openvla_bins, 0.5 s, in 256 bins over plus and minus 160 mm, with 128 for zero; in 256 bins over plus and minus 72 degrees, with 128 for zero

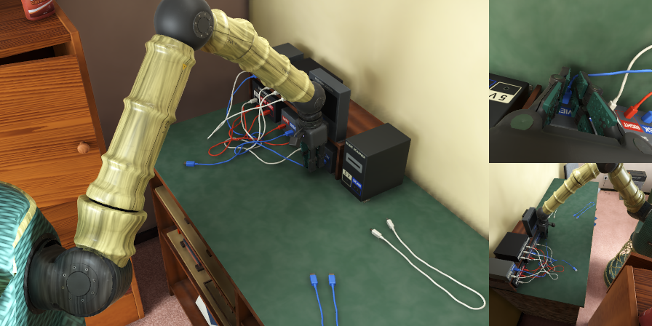R 200 -4 1597, 14 73 67, -49 -54 69, 14. Base. Camera 1862, -3 -78 -62

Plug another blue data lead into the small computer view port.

128 128 128 128 128 128 1 128 128 128
